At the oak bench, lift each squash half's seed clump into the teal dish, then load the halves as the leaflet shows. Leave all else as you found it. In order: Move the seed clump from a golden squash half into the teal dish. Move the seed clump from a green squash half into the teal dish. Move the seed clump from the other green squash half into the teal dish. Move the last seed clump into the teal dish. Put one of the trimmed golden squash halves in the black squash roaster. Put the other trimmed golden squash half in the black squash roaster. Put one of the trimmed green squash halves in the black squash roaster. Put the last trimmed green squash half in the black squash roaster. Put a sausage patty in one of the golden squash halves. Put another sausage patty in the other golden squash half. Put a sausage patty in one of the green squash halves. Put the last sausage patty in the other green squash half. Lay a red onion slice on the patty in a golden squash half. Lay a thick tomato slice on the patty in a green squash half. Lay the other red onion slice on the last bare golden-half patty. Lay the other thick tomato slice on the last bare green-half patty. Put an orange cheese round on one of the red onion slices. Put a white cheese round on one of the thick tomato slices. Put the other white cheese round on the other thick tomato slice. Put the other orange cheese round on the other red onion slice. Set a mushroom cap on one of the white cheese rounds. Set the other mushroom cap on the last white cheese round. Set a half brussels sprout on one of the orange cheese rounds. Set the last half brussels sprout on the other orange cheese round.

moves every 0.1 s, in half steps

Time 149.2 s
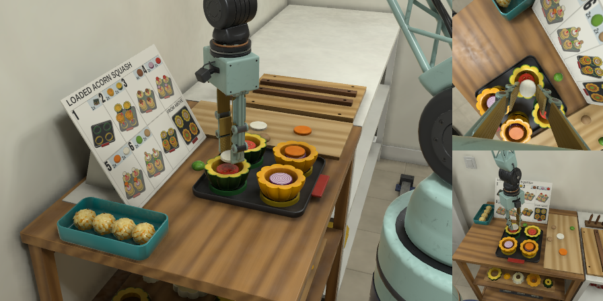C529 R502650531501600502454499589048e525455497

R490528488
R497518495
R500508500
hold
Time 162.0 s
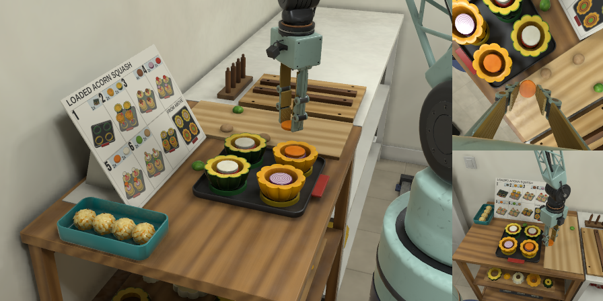C529 R542652577500600502454498589048e557463521

R460482395
R467482392
R471484391
R476488388
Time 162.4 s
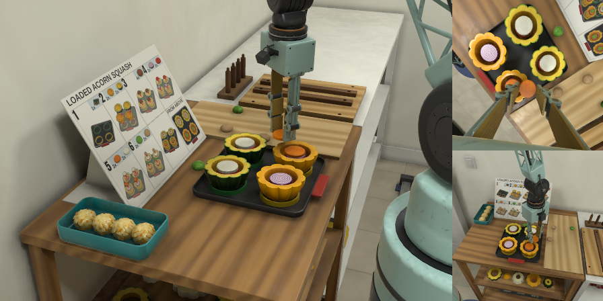C529 R535648555500600502454498589048e550455510

R478492388
R485496386
R490500389
R496510399
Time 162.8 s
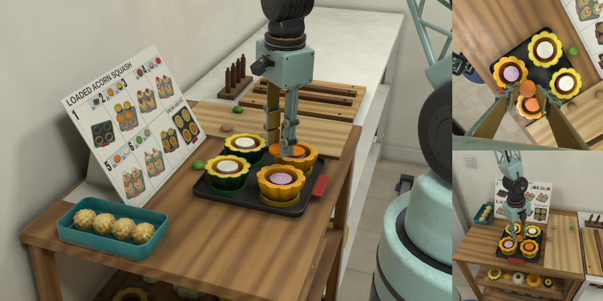C529 R531647532500600502454498589048e545449500

R499520414
R503530441
R504534466
R503530488
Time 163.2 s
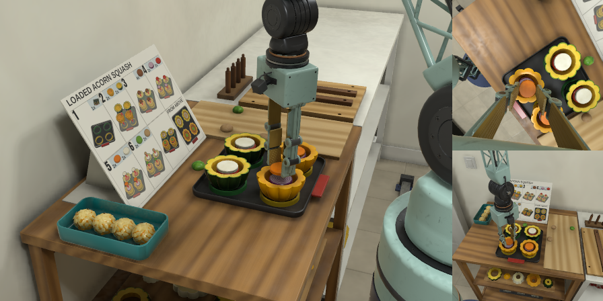C529 R531652518500600501454499589048e540451501

R501520496
R500508500
hold
R500500500
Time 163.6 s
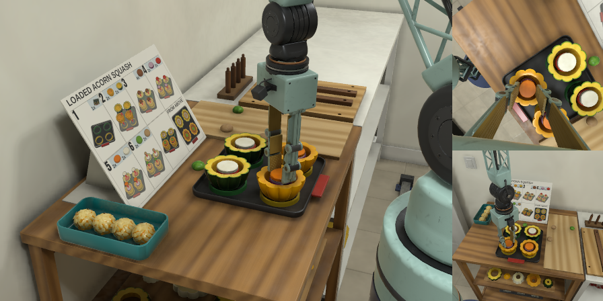C529 R531655518500600500454500589048e539453503

hold
R500502500500500500517
R500500500
R500500500
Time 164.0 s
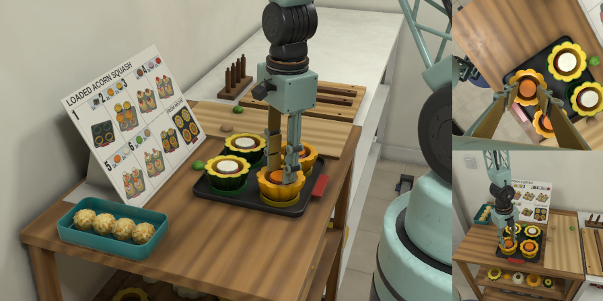C529 R531655518500600500454500589061e539453503

hold
hold
hold
R499486504
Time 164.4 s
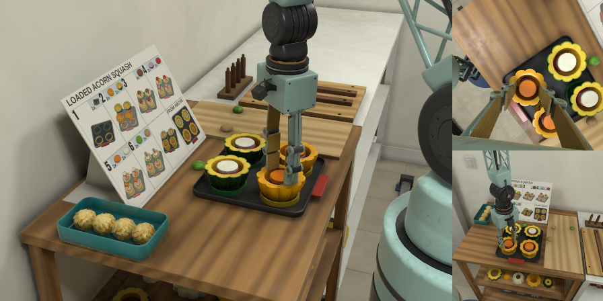C529 R531655518500600500454500589066e539453503

R495472513500500500485
R485464538
R476470562
R468480587
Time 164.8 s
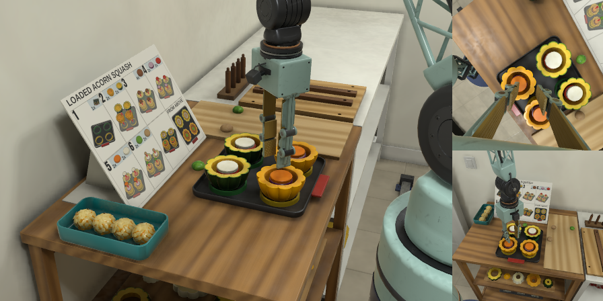C529 R528648527500600500454500589051e542450500

R464486598
R462492604
R462496604
R462498604
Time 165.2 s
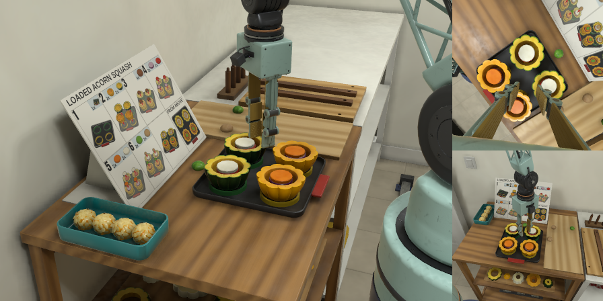C529 R520646548501600498454502589051e541453505

R462500606
R460504606
R462506604
R460508604
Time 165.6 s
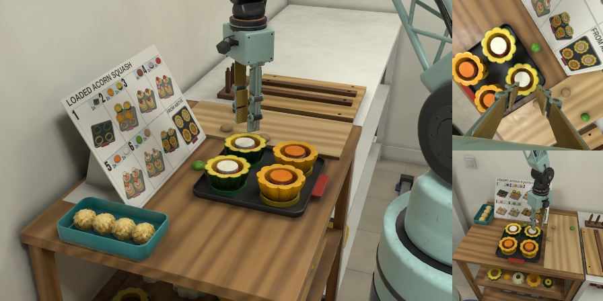C529 R512647570501600498454502589051e539461513

R462510604
R460512604
R463516602
R464522596
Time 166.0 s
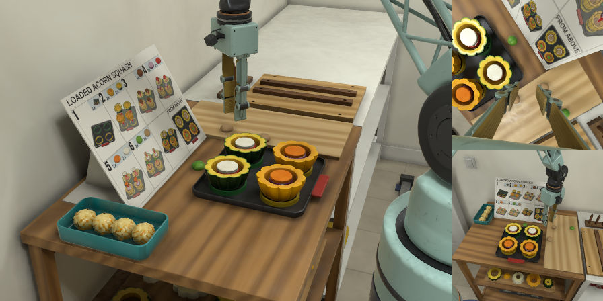C529 R504649591501600498454502589051e536472523

R469528585
R476534562
R485538540
R494532519
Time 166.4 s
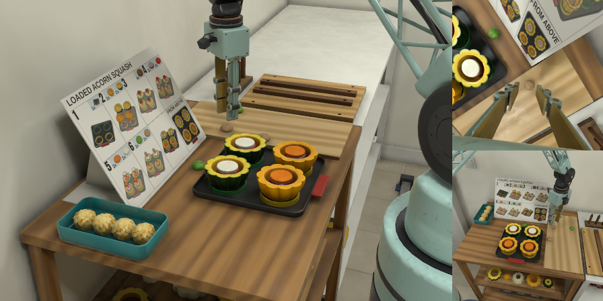C529 R500656603501600498454502589051e533484531

R499520506
R500510500
hold
hold
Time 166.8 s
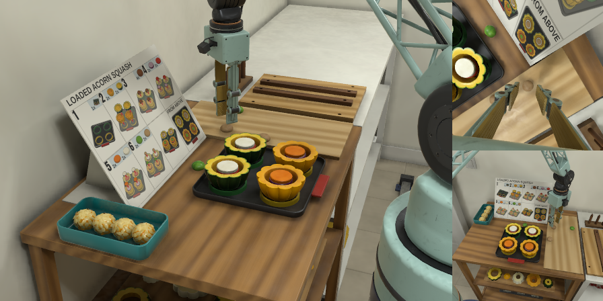C529 R500658603500600500454500589051e532485532

hold
R500518500
R500536502
R500542502
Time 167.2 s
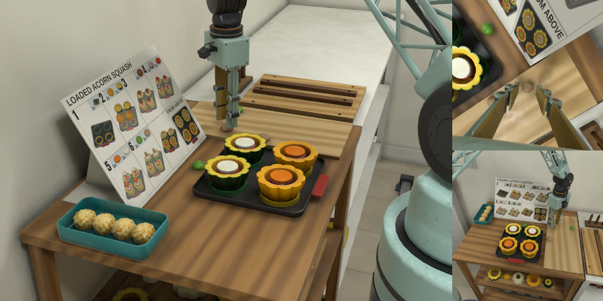C529 R500663603500600500454500589051e532487533

R500530502
R500518500
R500512500
R500504500
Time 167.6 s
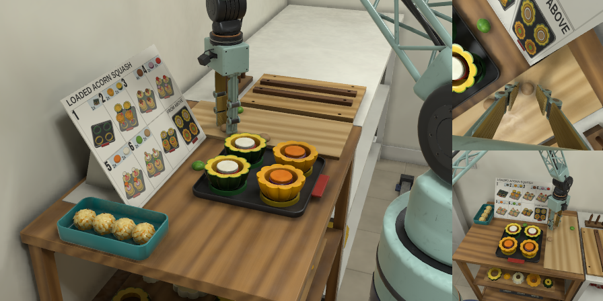C529 R500666603500600500454500589051e531490535

hold
R500500500500500500482
hold
R500502500
hold
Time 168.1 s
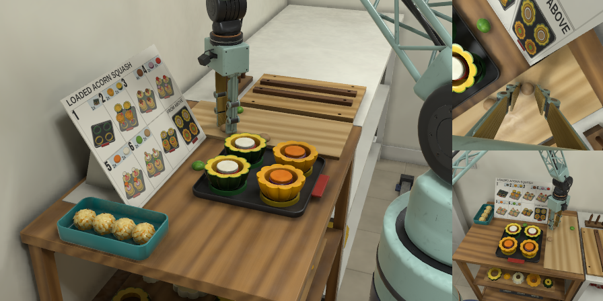C529 R500666603500600500454500589038e531490535

hold
hold
hold
R500500500500500500497
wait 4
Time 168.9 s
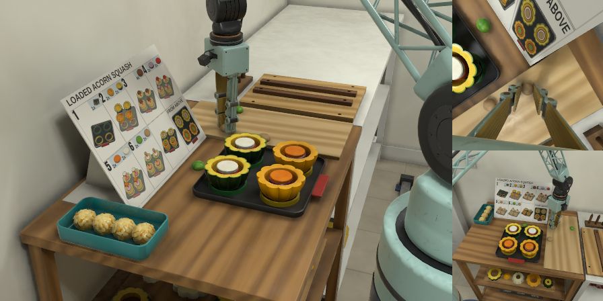C529 R500666603500600500454500589034e531491535

R500486498
R497474493
R491460475
R483458455
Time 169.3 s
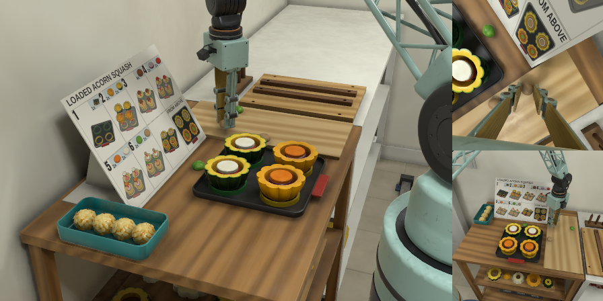C529 R499661600500600500454500589034e531487532

R476456431
R475458410
R477466401
R484472396
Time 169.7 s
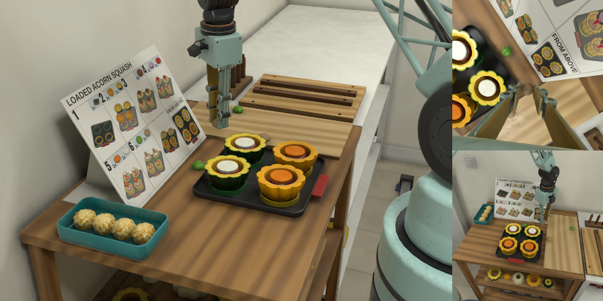C529 R494653582500600502455498589034e528474521

R491476395
R493478394
R499480395
R505484395
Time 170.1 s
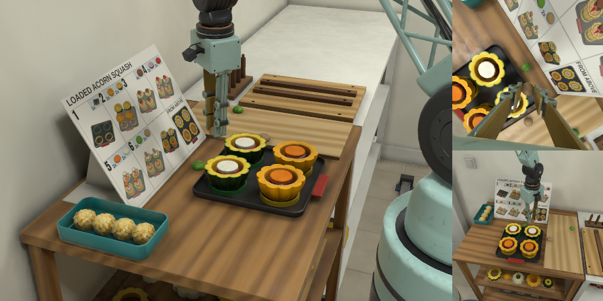C529 R493648560500600502454498589034e526464509

R511488394
R515490395
R520498402
R524504411
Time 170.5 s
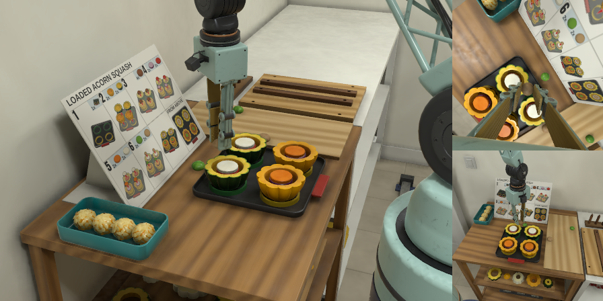C529 R497647539500600502454498589034e525456498

R524514430
R520522447
R513528470
R505526487
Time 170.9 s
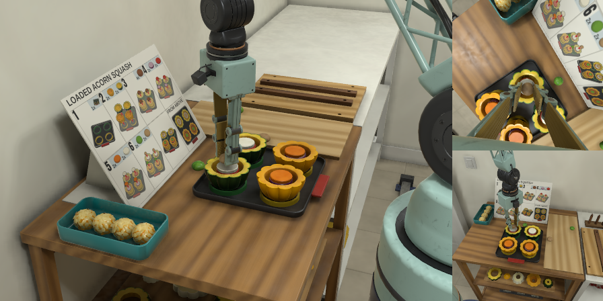C529 R500651530500600501454499589034e524455496

R503518497
R500512500
hold
hold
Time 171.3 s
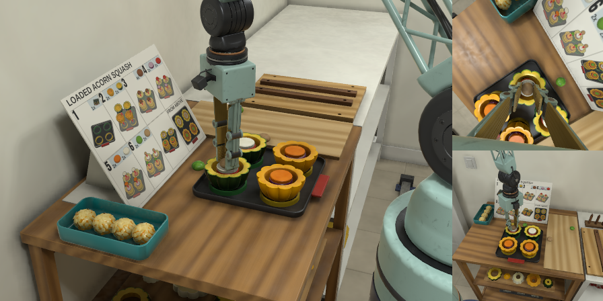C529 R500653529500600500454500589034e523457498

hold
R500500500500500500516
hold
hold
hold
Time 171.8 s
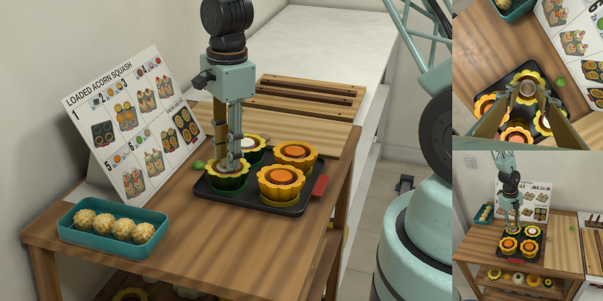C529 R500653529500600500454500589050e523457498

hold
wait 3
R500484500
R502466500
R511444507
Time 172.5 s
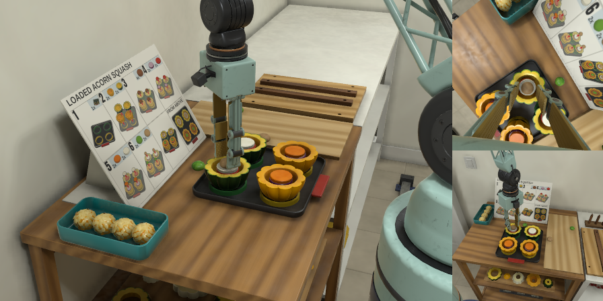C529 R500650529500600500454500589050e524455496

R522436519
R542442542
R557456564
R563476584
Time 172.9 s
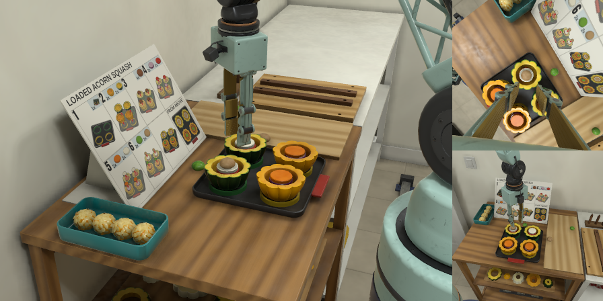C529 R508639537499600500454500589050e535448493

R564488590
R557502595
R550508599
R541514601
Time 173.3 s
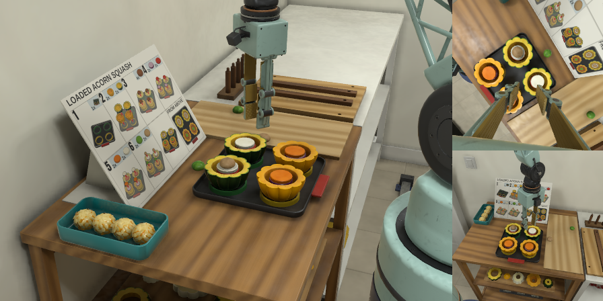C529 R519638556499600499454501589050e545451503

R535520602
R528530603
R520540601
R511554589
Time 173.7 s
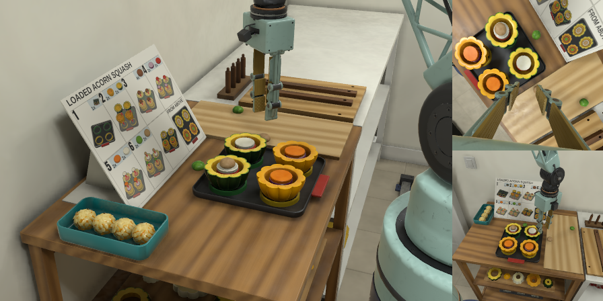C529 R525643577500600498454502589050e548461516

R505562571
R501562543
R499554522
R498538508
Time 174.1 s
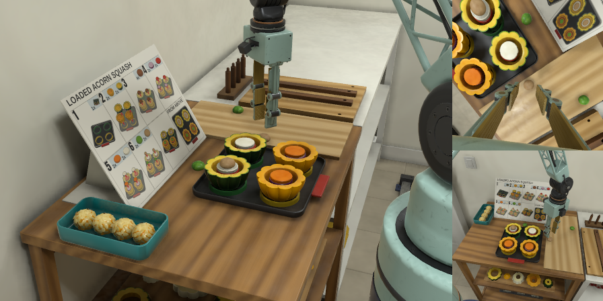C529 R526655587500600498454502589050e547472527

R499524504
hold
R500504500
hold
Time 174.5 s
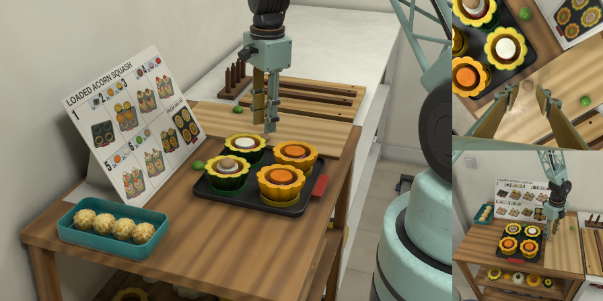C529 R526658587500600500454500589050e547473528

hold
R500518500
R500536500
R500542500
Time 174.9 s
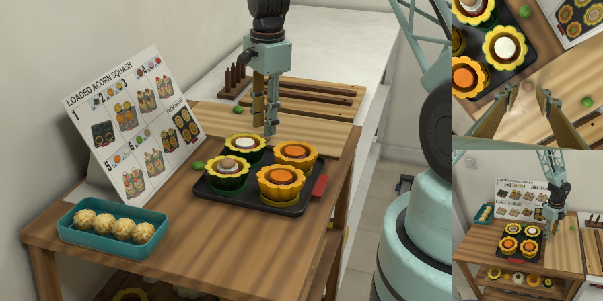C529 R526661587500600500454500589050e546476530

R500530500
R502518500
R500512502
R500506500
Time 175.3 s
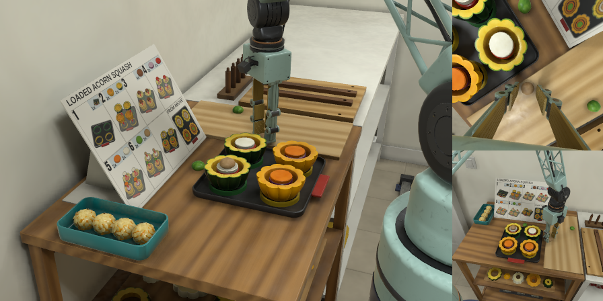C529 R526666588500600500454500589050e545479532

hold
R500500500500500500482
R500500500
hold
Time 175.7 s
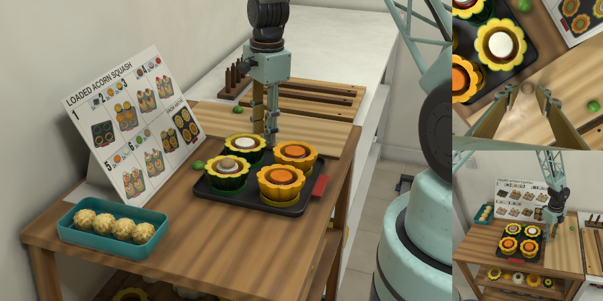C529 R526666588500600500454500589046e545479532

hold
hold
hold
R500500500500500500497
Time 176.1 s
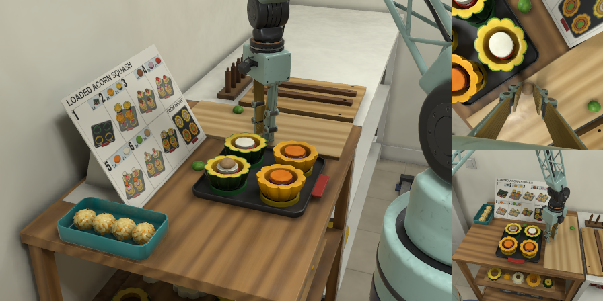C529 R526666588500600500454500589034e545479532

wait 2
R500488500
R500474500
R499454496
R494442488
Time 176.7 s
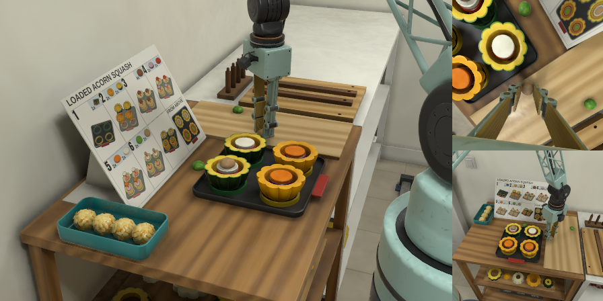C529 R526661587500600500454500589034e546476530

R484432472
R474432453
R466448433
R460470421
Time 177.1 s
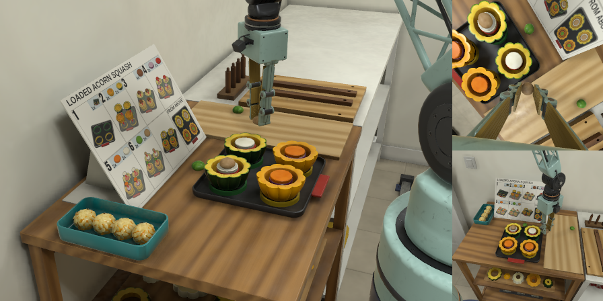C529 R521648578500600501454499589034e545464519

R458492421
R459504425
R468514440
R477522458
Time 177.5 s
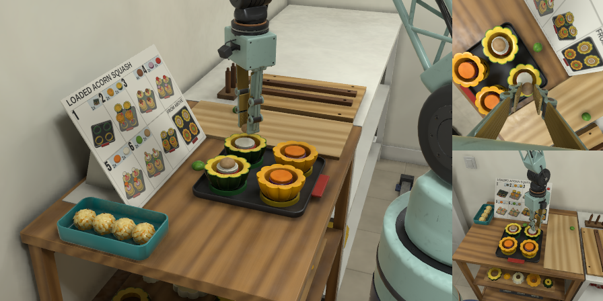C529 R513648563501600501454499589034e538460511

R487526477
R494524488
R499518496
R500510500
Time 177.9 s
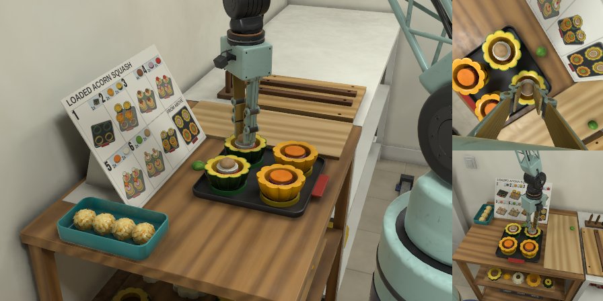C529 R511653560500600500454500589034e535463513

hold
hold
hold
R500500500500500500516
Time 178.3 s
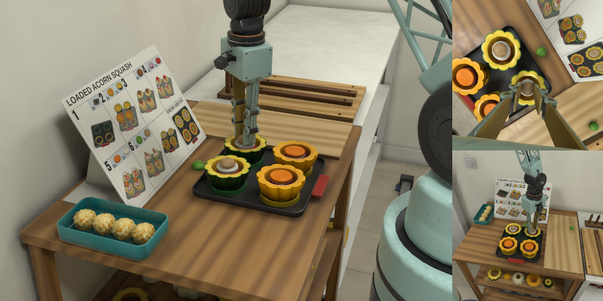C529 R511653560500600500454500589034e535463513

hold
hold
hold
hold
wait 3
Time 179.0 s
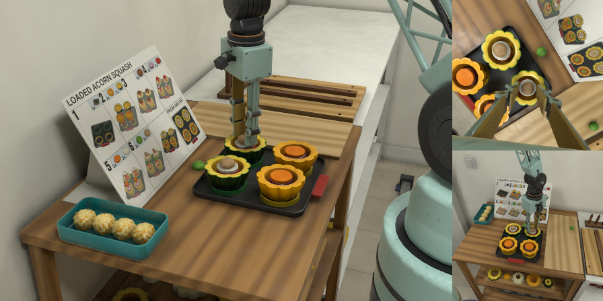C529 R511653560500600500454500589050e535463513

R500484500
R502466500500500500497
R506444512500500500497
R510436529
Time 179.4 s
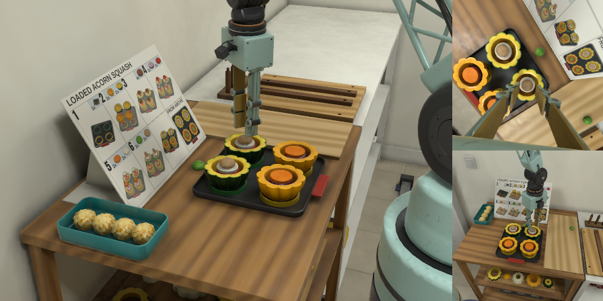C529 R512645562500600501454499589047e537459510

R516440559
R522452585
R522472603
R516486610500500500500
